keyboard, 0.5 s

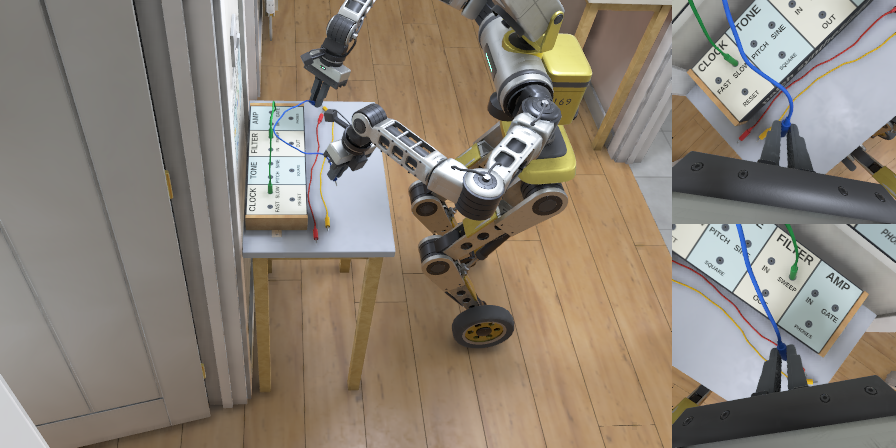R 18 1173 1414, -26 95 -17, -77 -10 63, 9. L 69 1173 1149, -30 94 14, 78 16 60, 10. Base. Camera 1293, 5 76 64, 100 -6 0

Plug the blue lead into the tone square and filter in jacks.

R> a53 r6 s60 k24 e7 j19 x9 L> a47 r5 w37 i25 q11 j18 x10
